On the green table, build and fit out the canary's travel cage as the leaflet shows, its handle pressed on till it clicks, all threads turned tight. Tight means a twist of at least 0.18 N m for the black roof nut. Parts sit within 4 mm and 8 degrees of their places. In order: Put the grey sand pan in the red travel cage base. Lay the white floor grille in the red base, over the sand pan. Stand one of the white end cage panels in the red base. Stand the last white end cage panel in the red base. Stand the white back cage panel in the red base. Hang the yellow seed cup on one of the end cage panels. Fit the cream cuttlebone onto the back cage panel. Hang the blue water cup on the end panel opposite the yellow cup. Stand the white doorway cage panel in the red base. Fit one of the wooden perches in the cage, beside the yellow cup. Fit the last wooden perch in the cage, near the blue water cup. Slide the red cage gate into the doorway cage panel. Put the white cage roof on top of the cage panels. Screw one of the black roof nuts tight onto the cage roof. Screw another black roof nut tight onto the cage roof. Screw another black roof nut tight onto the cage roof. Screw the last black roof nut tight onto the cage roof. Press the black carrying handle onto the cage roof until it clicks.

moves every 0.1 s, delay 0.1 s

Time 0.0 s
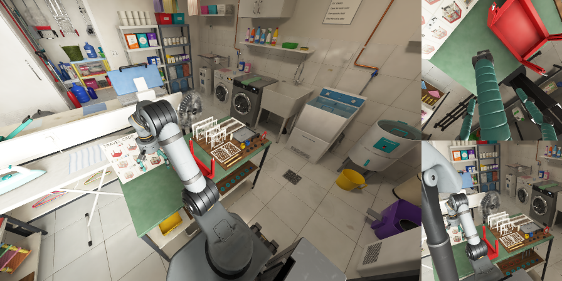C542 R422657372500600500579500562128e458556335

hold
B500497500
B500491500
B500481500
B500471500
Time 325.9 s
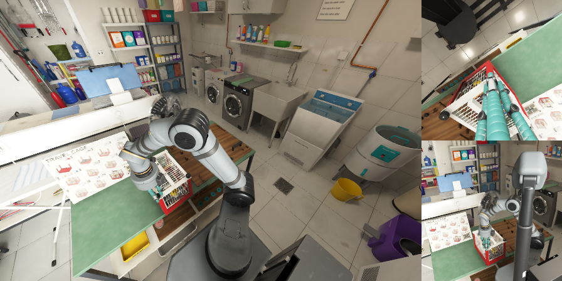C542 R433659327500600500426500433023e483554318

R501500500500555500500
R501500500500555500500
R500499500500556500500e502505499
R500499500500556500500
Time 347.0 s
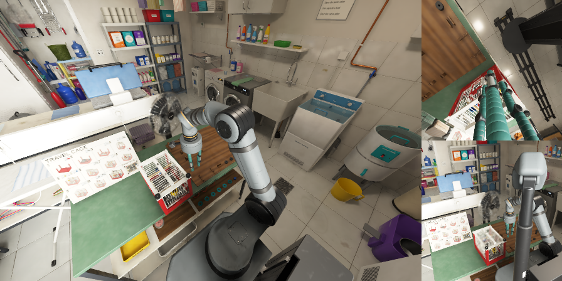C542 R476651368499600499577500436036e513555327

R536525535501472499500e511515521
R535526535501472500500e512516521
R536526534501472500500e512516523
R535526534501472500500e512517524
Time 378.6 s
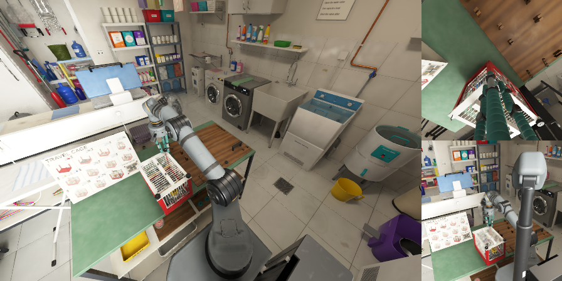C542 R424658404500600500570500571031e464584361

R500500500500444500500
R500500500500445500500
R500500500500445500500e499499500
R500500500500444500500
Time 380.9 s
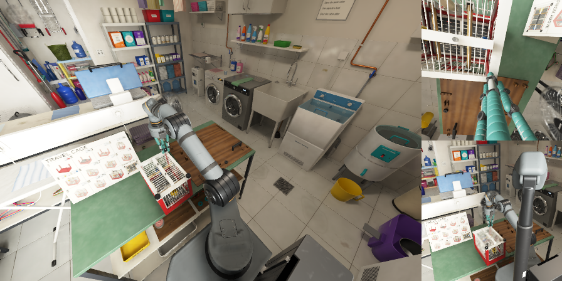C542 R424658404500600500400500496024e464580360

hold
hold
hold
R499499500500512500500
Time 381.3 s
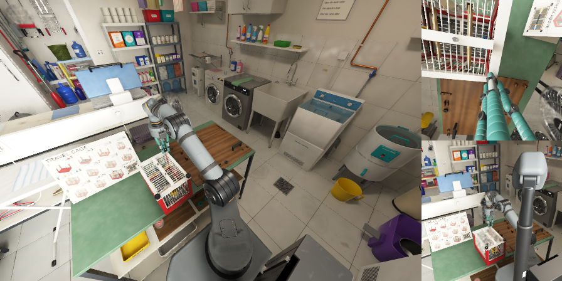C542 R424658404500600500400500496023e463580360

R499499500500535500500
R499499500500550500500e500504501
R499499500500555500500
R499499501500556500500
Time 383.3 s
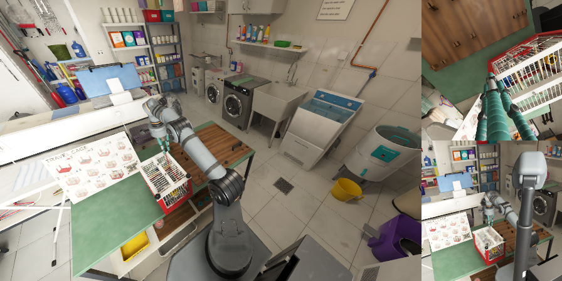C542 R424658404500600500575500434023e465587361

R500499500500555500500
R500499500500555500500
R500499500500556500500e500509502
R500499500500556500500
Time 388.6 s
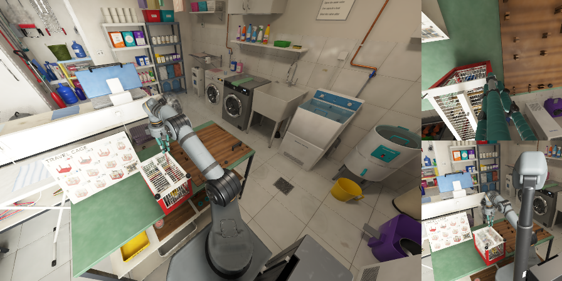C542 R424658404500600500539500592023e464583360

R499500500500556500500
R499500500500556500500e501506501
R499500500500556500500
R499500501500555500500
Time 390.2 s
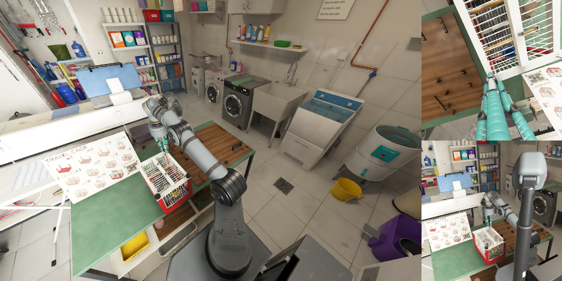C542 R424658404500600500445500416024e465592362

R499500500500536500500
R499500501500516500500
hold
hold
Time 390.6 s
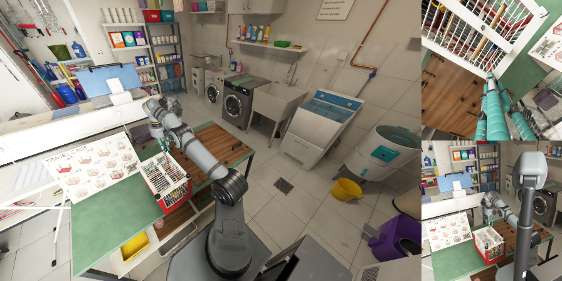C542 R424658404500600500411500454023e465595363

R500500501500502500512
hold
hold
hold
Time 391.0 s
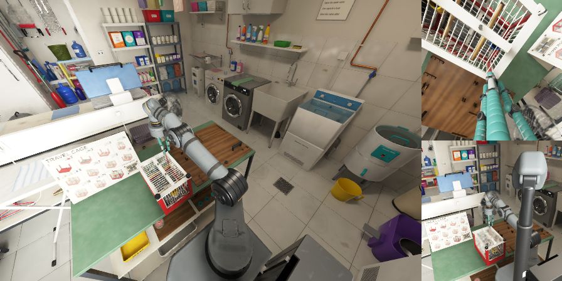C542 R424658404500600500410500456031e465595363

hold
hold
R501492500500499500500
R503483500500498500500
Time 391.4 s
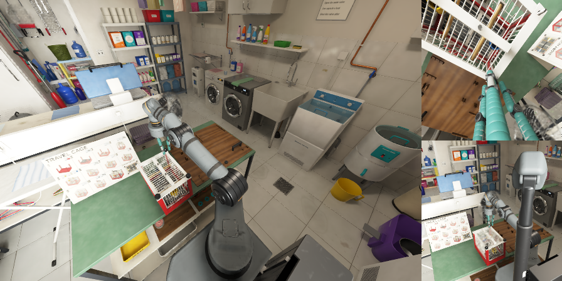C542 R424658404500600500410500456035e465595363

R508478501500495500500
R517480502500490500500
R532491505500482500500
R544503507500476500500
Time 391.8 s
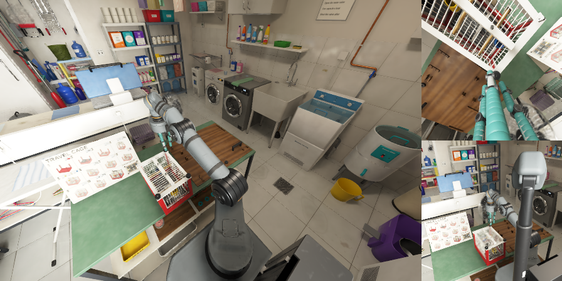C542 R430650405500600500416500446035e468589362

R550514507500473500500e543502499
R549521507500472500500e541506499
R547524506499472500500
R547524506499472500500
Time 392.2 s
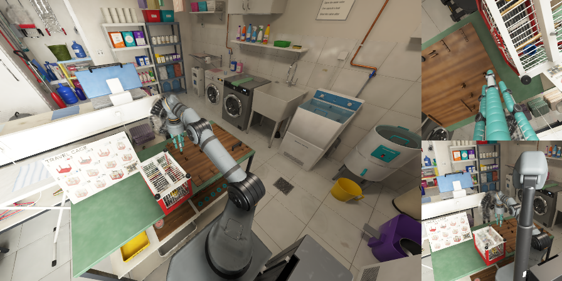C542 R450657408500600501445500417035e484589362

R548524507500472500500
R549524507500473500500
R549524507500473500500
R548524507500472500500
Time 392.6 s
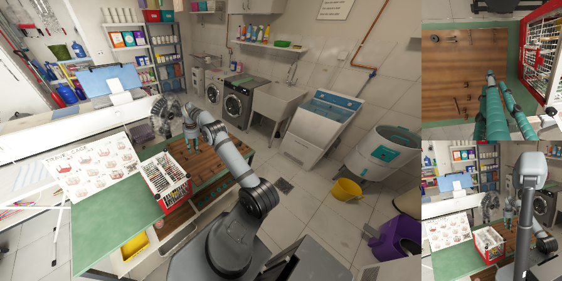C542 R471667411500600500483500401035e500590361

R548524507500472500500
R548524507500473500500
R548524507500473500500e529510501
R548524507500472500500e528511503
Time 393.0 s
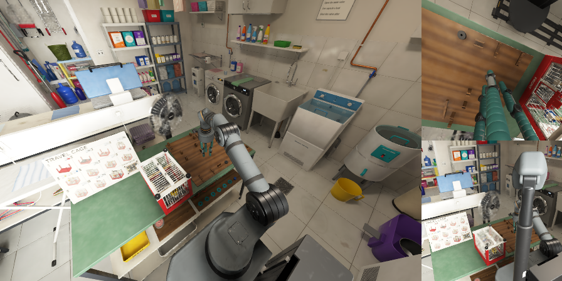C542 R492678414500600500525500403035e514592360

R548524507500472500500e528511503
R548523507500473500500e527512505
R546523506500474500500
R541521506500476500500
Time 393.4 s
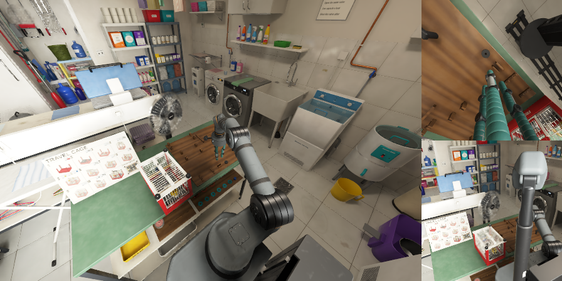C542 R513688417500600500562500421035e526597362

R530515504500482500500
R520510503501488500500
R511506502501493499500
R506503501500497499500
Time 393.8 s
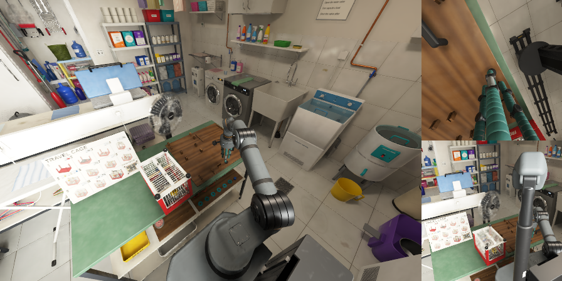C542 R525694418499600500579500439035e534601363

R502500501500499500500
hold
hold
hold
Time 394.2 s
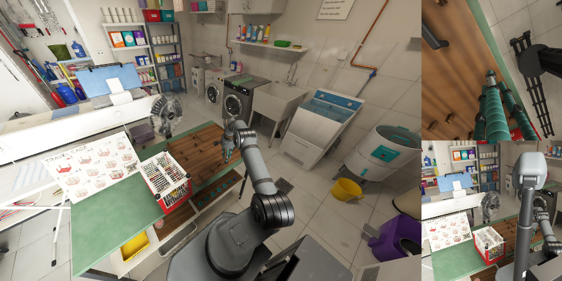C542 R526695418500600500580500440035e534601364

hold
R501509500
R502518499
R502522499
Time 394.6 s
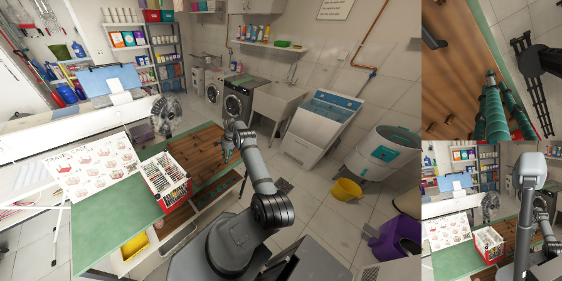C542 R527697418500600500580500440035e534602364

R501521500
R500515500
R500508500
hold
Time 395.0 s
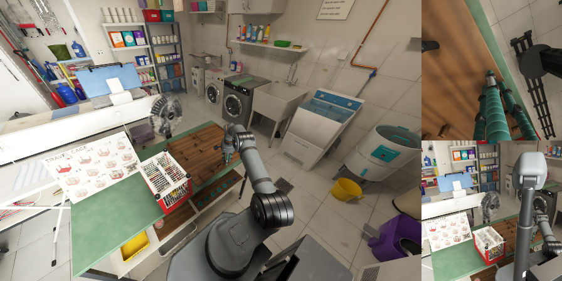C542 R527705418500600500580500440035e534607365

hold
hold
R500500500500500500465
hold
hold
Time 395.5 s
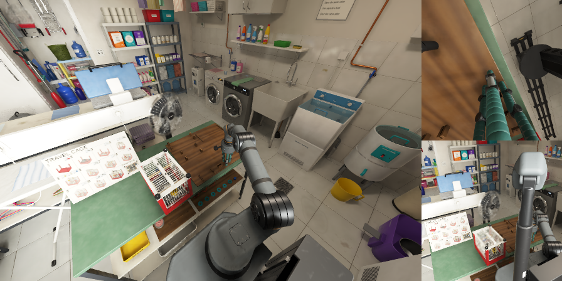C542 R527705418500600500580500440035e534607365

hold
hold
hold
hold
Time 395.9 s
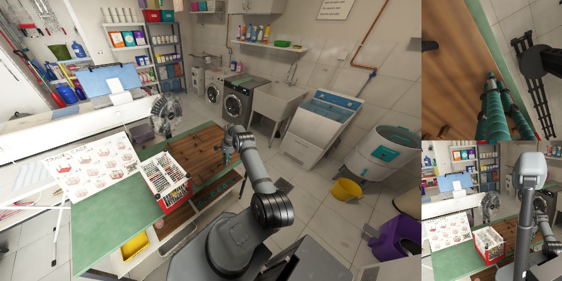C542 R527705418500600500580500440024e534607365

hold
hold
hold
R499492500500499500500
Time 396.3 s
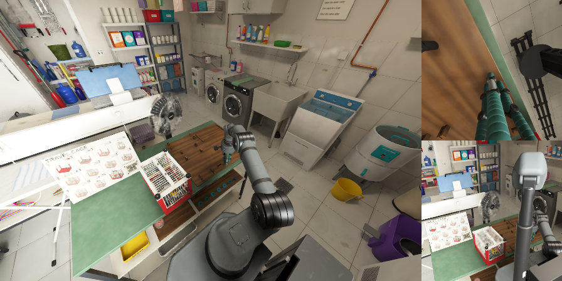C542 R527705418500600500580500440023e534607365

R496482499500498500500
R488472496500494500500
R479466493500488500500e490478490
R467466489499481499500
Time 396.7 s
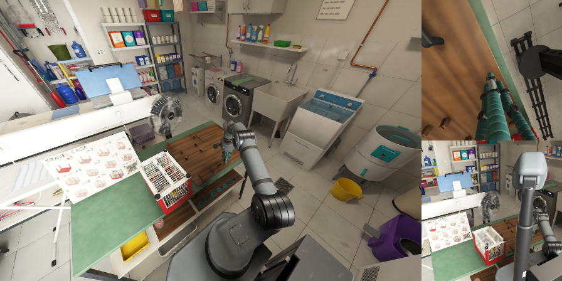C542 R525698417499600501583501444023e533602363

R459470487499476499500
R454473486499474500500
R454473485499474500500
R454473485499474500500
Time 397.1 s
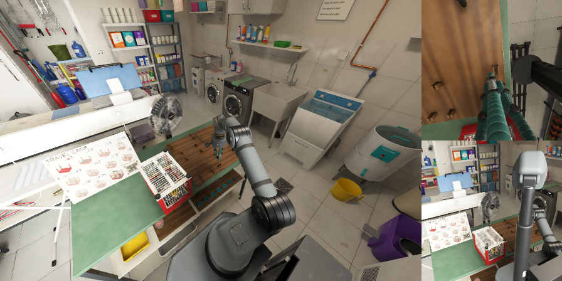C542 R508685412500600501597500474023e525592358

R454473485499474500500e475484491
R454474485499474500500e475486492
R454474485499474500500e474486494
R454473486500474500500e474487494
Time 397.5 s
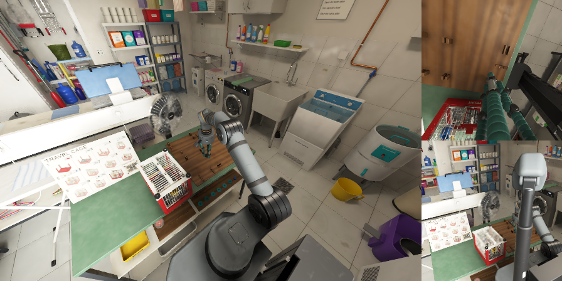C542 R488672406500600500599500513023e514584354

R454474485500474500500
R454473485499474500500
R454473485499474500500
R454474486500474500500
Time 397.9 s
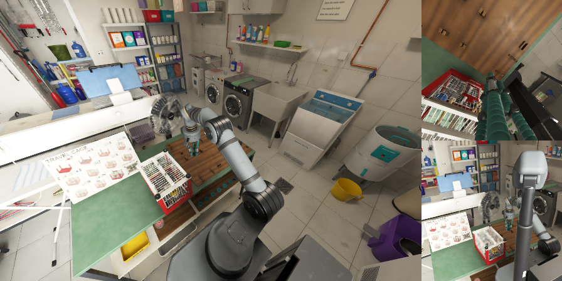C542 R468661399500600500586500551023e502579352

R454475486500474500500
R452478485500473500500
R450483485500472500500
R449490484500471500500e462504498
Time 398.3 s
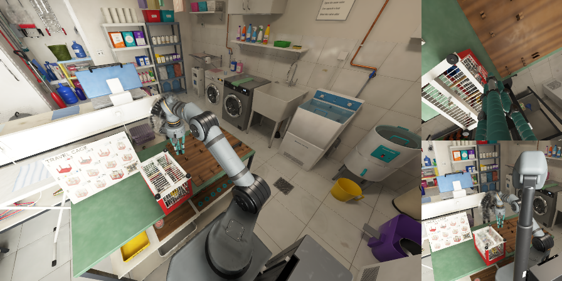C542 R448650393500600500559500581023e488574351

R448494483500471500500
R448496483500470500500
R448496484500470500500
R447497484501470500500
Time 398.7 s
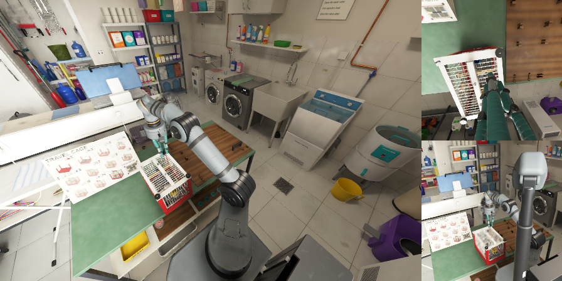C542 R425646386500600499519501598023e471575350

R447498483501470501500
R449499483501471501500
R454499485500474501500
R465499489500480500500
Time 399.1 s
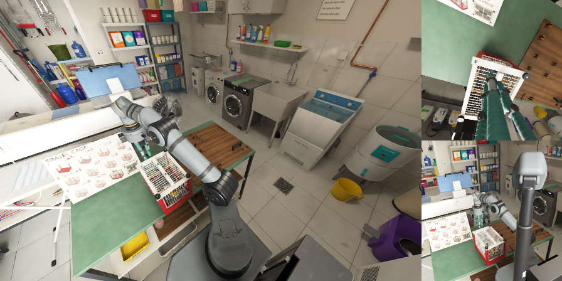C542 R403645379500600500474500597023e452578346

R477499493501487500500
R487499497501493501500
R494499499500496501500
R497500500
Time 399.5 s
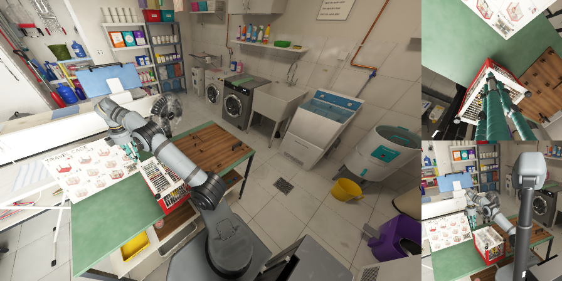C542 R392645375500600500454500589023e441581344

hold
hold
hold
hold
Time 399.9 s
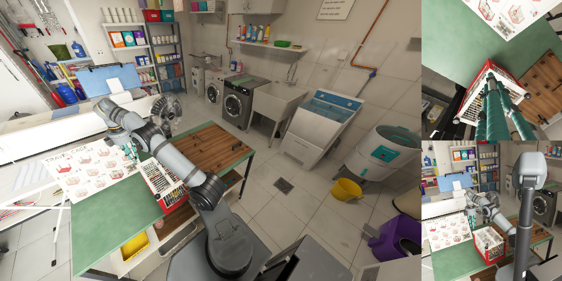C542 R391645375500600500452500588023e440581343

hold
hold
R500507500
R501514500e504509503
R501517500
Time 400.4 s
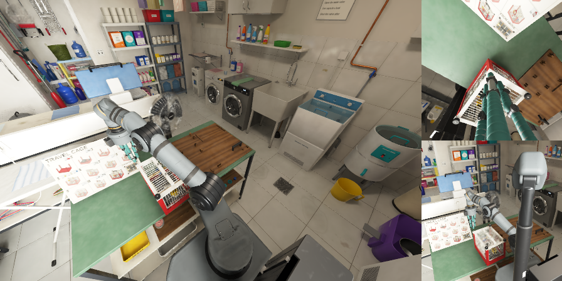C542 R391646375500600500452500588023e440582344

R500515501
R500510500
R500506499
R500503500
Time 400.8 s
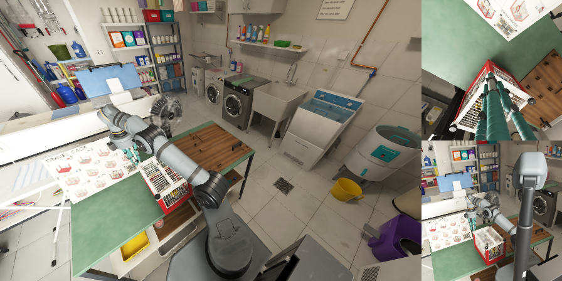C542 R391652375500600500452500588023e441585344

hold
hold
hold
hold
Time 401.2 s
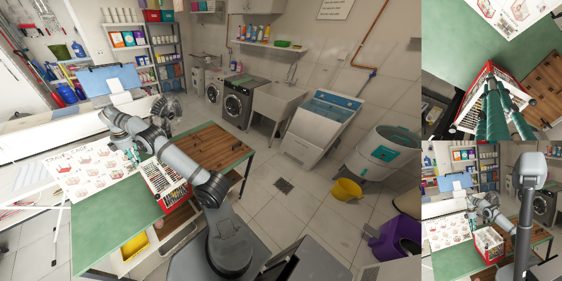C542 R391653375500600500453500588023e441586345

R499502500
R499505500
R499506500
R500505500
hold
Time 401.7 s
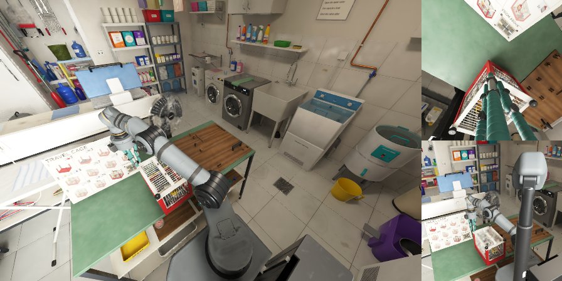C542 R391654375500600500453500588023e441586345

hold
R500500501
hold
hold
R499503501
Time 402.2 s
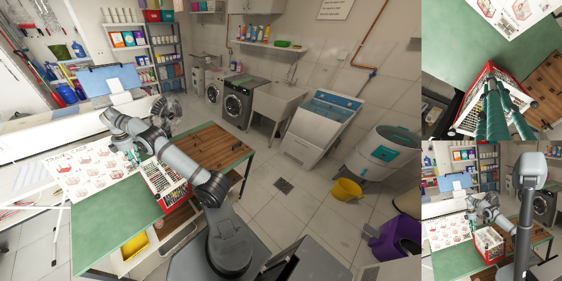C542 R391655375500600500452500588023e441587345

R499506500
R499506500
R499504501
R499502501
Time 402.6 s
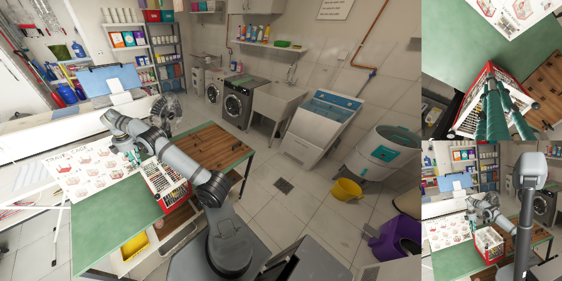C542 R391657375500600500453500588023e441588345

hold
hold
R499502501500523500500
R499502501500545500500e500509502
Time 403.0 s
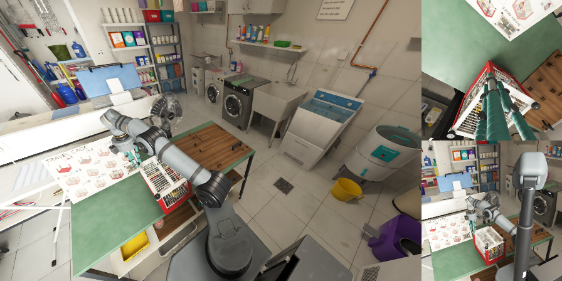C542 R391657375500600500456500590023e441588345

R499502501500554500500
R499502501500555500500
R499502501500555500500
R499502501500556500500e499511502
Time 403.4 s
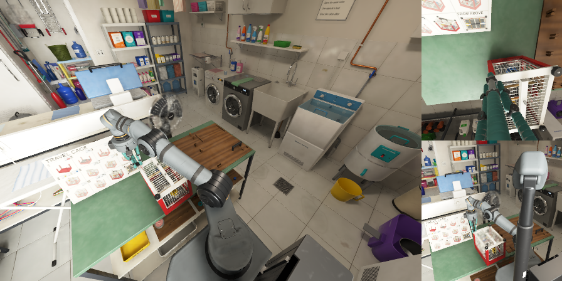C542 R391657375500600500534500594023e441591346

R499502501500556500500
R498502501500555500500
R498502501500555500500e496513502
R498502501500555500500
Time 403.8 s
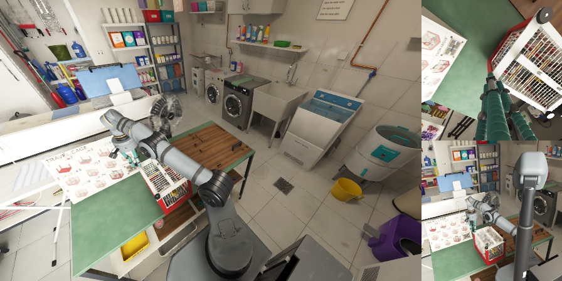C542 R391657375500600500592500539023e441594346

R498502501500555500500e498505501
R498502501500555500500e500499500
R498502501500556500500
R498502501500556500500e499499500
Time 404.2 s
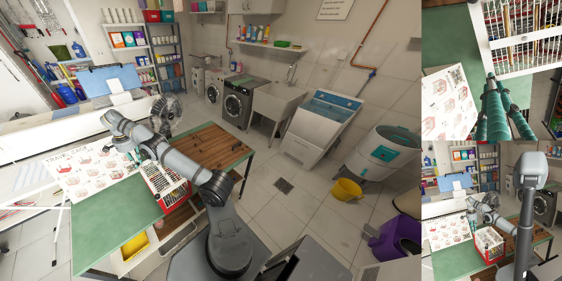C542 R391657375500600500591500459023e440597347

R498502501500555500500
R498502502500555500500e498501501
R498502502500555500500e498500501
R498502502500555500500
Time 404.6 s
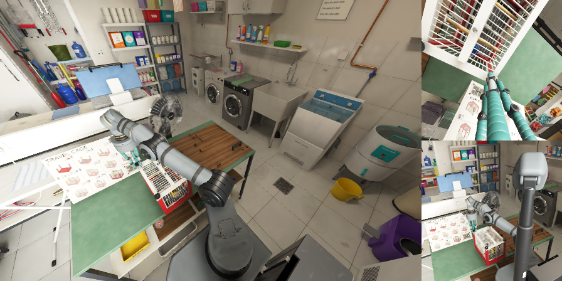C542 R391657375500600500532500405023e440597347

R498502502500556500500e501500500
R498502502500556500500
R499502502500555500500e499499501
R499502502500551500500
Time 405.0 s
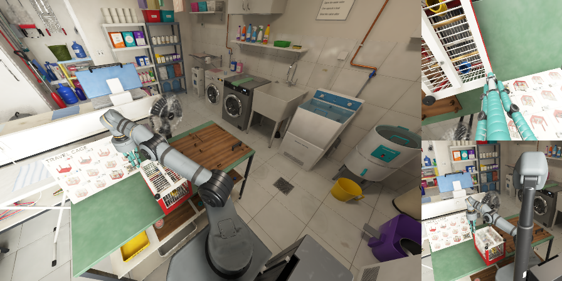C542 R391657375500600500452500412023e440598347

R499502502500532500500
R499502502500512500500
hold
hold
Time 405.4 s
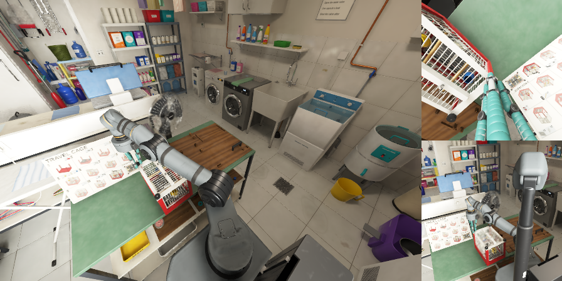C542 R391657375500600500423500437023e440598347

R499502502500501500510
R499502502500501500508
hold
hold
R500499499500487500500
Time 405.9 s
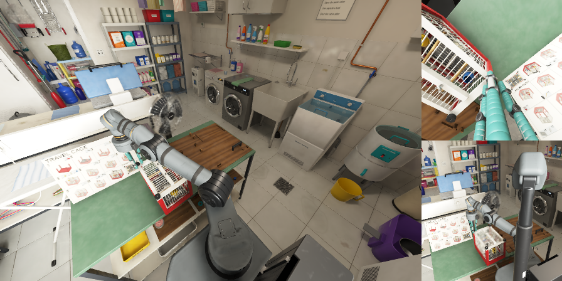C542 R391658375500600500422500437031e440598346

R500499499500465500500
R500500500500450500500
R500500500500445500500
R500500500500444500500
